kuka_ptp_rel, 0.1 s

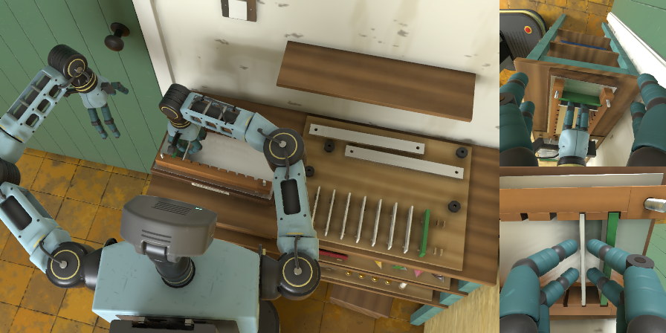R joints 96 0 -99 68 98 -85 -8, 489 61 64, 0 -1 -100, 25 97 -1, 8, tips 19 -13 131, 19 12 131, -19 12 131, -19 -12 131. L joints 103 54 -88 87 -71 95 35, 512 246 185, -1 -24 -97, 100 -1 0, 112, tips 19 66 131, 19 -66 131, -19 -66 131, -19 66 131. Torso joints 578. Base. Camera -209 -183 1409, 43 5 -90, 5 -100 -3

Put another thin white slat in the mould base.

R: PTP_REL {A1 0.96, A2 1.07, A3 0.82, A4 1.41, A5 0.44, A6 -1.01, A7 0.39}
R: GRIP(12.9)
R: SET_thumb({thumb_x 0.0, thumb_y -1.3, thumb_z 0.0})
R: SET_middle({middle_x 0.0, middle_y 1.1, middle_z 0.1})
R: SET_ring({ring_x 0.0, ring_y -1.0, ring_z 0.0})
